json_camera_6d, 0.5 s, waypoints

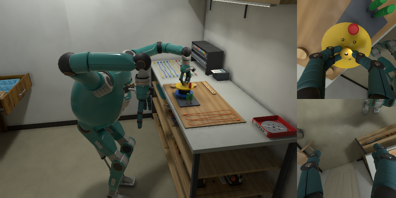R -19 70 955, 2 89 45, 21 -44 87, 126, tips 0 -75 146, 12 74 147, -12 74 147. L 274 -124 1690, 2 89 45, -71 33 -62, 22, tips 0 21 145, 12 -19 146, -12 -18 146. Base. Camera 785, -2 -89 -45
{"right": {"position": [-0.019, 0.070, 0.955], "rotation": [-0.978, -0.072, 0.197, 0.208, -0.442, 0.873], "gripper": 0.126, "thumb": [0.000, -0.075, 0.146], "index": [0.012, 0.074, 0.147], "middle": [-0.012, 0.074, 0.147]}, "left": {"position": [0.274, -0.124, 1.690], "rotation": [0.702, 0.304, -0.644, -0.712, 0.327, -0.621], "gripper": 0.022, "thumb": [0.000, 0.021, 0.145], "index": [0.012, -0.019, 0.146], "middle": [-0.012, -0.018, 0.146]}, "base": [0.000, 0.000, 0.000]}

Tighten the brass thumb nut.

{"right": {"position": [-0.019, 0.070, 0.955], "rotation": [-0.978, -0.072, 0.196, 0.208, -0.442, 0.873], "gripper": 0.126, "thumb": [0.000, -0.075, 0.146], "index": [0.012, 0.074, 0.147], "middle": [-0.012, 0.074, 0.147]}, "left": {"position": [0.275, -0.124, 1.690], "rotation": [-0.268, 0.436, -0.859, -0.963, -0.092, 0.253], "gripper": 0.007, "thumb": [0.000, 0.007, 0.140], "index": [0.012, -0.010, 0.143], "middle": [-0.012, -0.010, 0.143]}, "base": [0.000, 0.000, 0.000]}
